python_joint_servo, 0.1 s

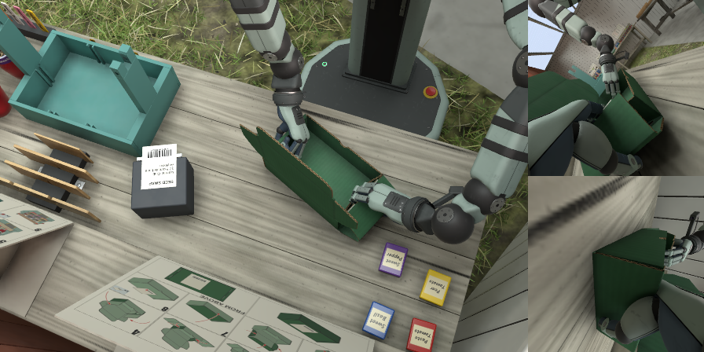R joints 114 -1 16 119 -3 55 -85, 498 -93 21, 64 -34 -69, 41 91 -7, 15, tips 13 24 103, 19 51 105, 5 53 105, -10 40 52. L joints 92 25 36 53 -27 -66 -97, 554 132 49, -3 -31 -95, 23 92 -30, 55, tips 12 -5 105, 18 -73 105, 4 -73 105, -11 -73 102. Torso joints 675. Base. Camera 920 149 1111, -30 -22 -93, -36 93 -10
right.servo_j([1.995, -0.012, 0.280, 2.068, -0.044, 0.965, -1.481])
right.gripper.move(0.015)
right.move_thumb(0.013, 0.024, 0.103)
right.move_index(0.019, 0.051, 0.105)
right.move_middle(0.005, 0.053, 0.105)
right.move_ring(-0.010, 0.040, 0.052)
left.servo_j([1.602, 0.441, 0.628, 0.919, -0.471, -1.146, -1.689])
left.gripper.move(0.055)
left.move_thumb(0.012, -0.005, 0.105)
left.move_index(0.018, -0.073, 0.105)
left.move_middle(0.004, -0.073, 0.105)
left.move_ring(-0.011, -0.073, 0.102)
torso.move(0.675)
base.move(0.000, 0.000, 0.000)

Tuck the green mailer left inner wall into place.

right.servo_j([1.961, -0.026, 0.276, 2.057, -0.034, 1.019, -1.487])
right.gripper.move(0.000)
right.move_thumb(0.013, 0.030, 0.103)
right.move_index(0.019, 0.051, 0.106)
right.move_middle(0.004, 0.054, 0.105)
right.move_ring(-0.009, 0.039, 0.051)
left.servo_j([1.556, 0.450, 0.696, 0.879, -0.478, -1.188, -1.680])
left.gripper.move(0.071)
left.move_thumb(0.013, 0.005, 0.105)
left.move_index(0.018, -0.085, 0.105)
left.move_middle(0.004, -0.082, 0.105)
left.move_ring(-0.011, -0.082, 0.102)
